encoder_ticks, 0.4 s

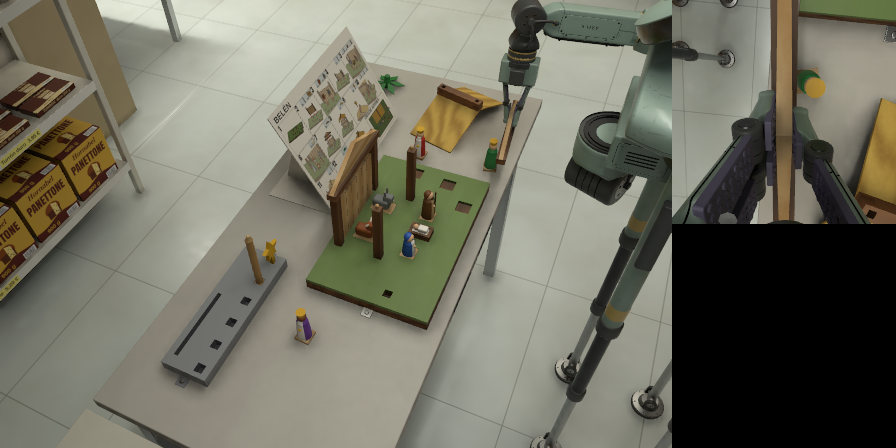R joints 112 107 -66 127 -50 96 107, 459 -183 163, -4 20 -98, 99 10 -3, 9. Torso joints 603. Base. Camera 247 1063 1142, 34 -58 -74, -89 -44 -7
3324,3260,1299,3496,1474,3143,3260,9,603,0,0,2048

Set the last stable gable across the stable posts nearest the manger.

3153,3310,1375,3498,1554,3108,3480,0,603,0,0,2048
